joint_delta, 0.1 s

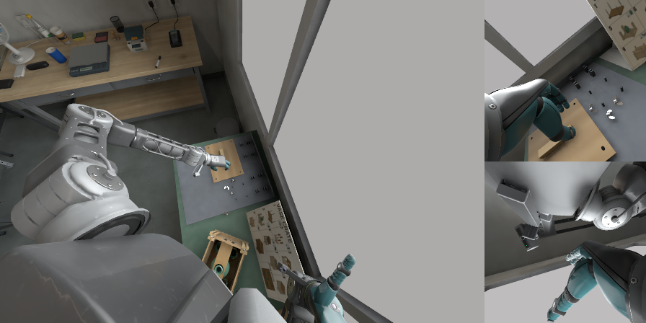R joints -37 16 -17 137 4 75 -5, 255 -161 706, 67 20 72, -68 -23 70, 96, tips 15 -12 123, 21 106 124, 4 106 125, -13 107 122. L joints 8 70 -67 100 0 -9 53, 323 332 147, 0 0 -100, -82 57 0, 40, tips 15 -19 124, 23 -74 125, 6 -74 125, -10 -40 66. Torso joints 676. Base. Head 45 69. Camera 200 39 1014, 26 26 -93, 71 -71 0

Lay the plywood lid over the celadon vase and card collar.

R500500500500500500500500t500500500i500500500m500500500r500500500 L594463426374556562493499t501500500i501500500m500499500r500500501 E500500
